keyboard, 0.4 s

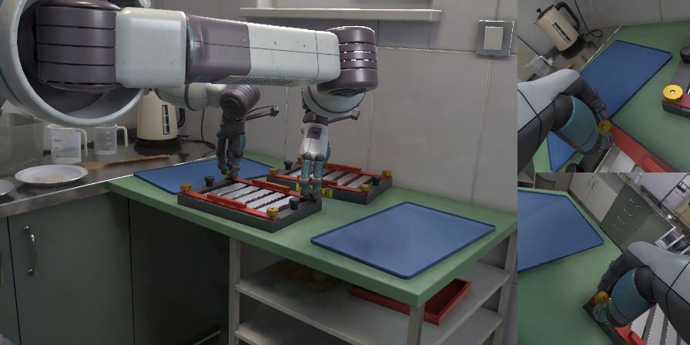R 154 421 1347, 0 100 0, -30 0 -95, 24, tips 22 36 154, 30 81 155, 6 80 155. L -68 419 1521, 0 100 0, 38 0 -92, 23, tips 21 -36 153, 30 -79 155, 6 -79 154. Base. Camera 477, 1 27 96, 100 -2 0

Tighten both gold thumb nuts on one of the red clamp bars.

R> e2 x22 thumb 3 27 -10 index -1 -16 -6 middle 0 -8 -3 L> f1 e1 x20 thumb 3 -29 -12 index -1 19 -7 middle 0 9 -4
